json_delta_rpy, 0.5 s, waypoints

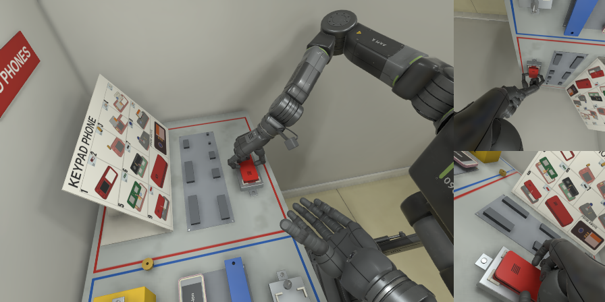R 459 -258 882, 0 3 -100, 99 15 0, 27, tips 17 18 107, 16 76 107, 6 45 63, -10 43 56, -22 42 51. L 430 32 1126, 69 -70 17, 33 52 79, 96, tips 15 25 116, 21 -117 117, 4 -119 118, -13 -119 114, -27 -113 96. Base. Camera 526 196 1470, -1 -67 -74, -100 4 -3

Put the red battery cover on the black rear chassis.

{"right": {"position": {"x": -1.8, "y": 0.2, "z": -12.6}, "rotation": {"roll": -0.1, "pitch": 0.3, "yaw": 0.0}, "grip": 0.12, "thumb": {"thumb_x": 0.5, "thumb_y": 18.0, "thumb_z": -5.5}, "index": {"index_x": 2.9, "index_y": -17.6, "index_z": -6.3}, "middle": {"middle_x": 0.0, "middle_y": 0.0, "middle_z": -0.7}, "ring": {"ring_x": 0.0, "ring_y": 0.0, "ring_z": -0.7}, "little": {"little_x": -0.1, "little_y": 0.0, "little_z": -0.5}}, "left": {"position": {"x": -1.1, "y": 0.1, "z": 0.5}, "rotation": {"roll": 0.0, "pitch": 0.1, "yaw": 0.0}, "thumb": {"thumb_x": -0.6, "thumb_y": 0.6, "thumb_z": -0.3}, "middle": {"middle_x": 0.1, "middle_y": -0.4, "middle_z": 0.4}, "ring": {"ring_x": 0.1, "ring_y": 0.7, "ring_z": -0.3}, "little": {"little_x": -0.8, "little_y": -2.6, "little_z": -2.8}}, "base": {"forward": 0.1, "left": 0.2, "turn_left": 0.0}}
